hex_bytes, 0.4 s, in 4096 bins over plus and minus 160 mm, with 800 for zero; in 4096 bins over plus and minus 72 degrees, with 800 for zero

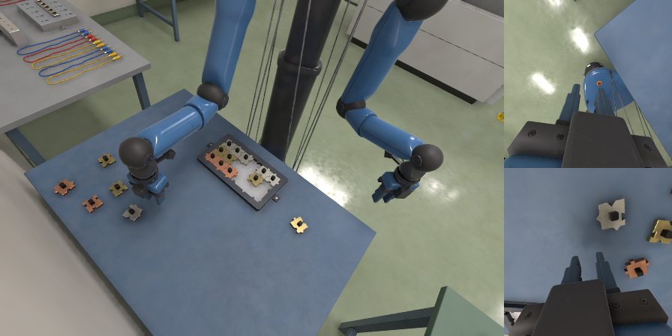R -209 723 373, 1 100 1, -92 0 40, 28. L 527 702 408, 0 100 0, -100 0 -4, 28. Base. Camera 791, 10 81 57, 99 -12 0

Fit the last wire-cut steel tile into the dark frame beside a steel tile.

A68A368698058067D5B4C800800800800800800B4E800800800
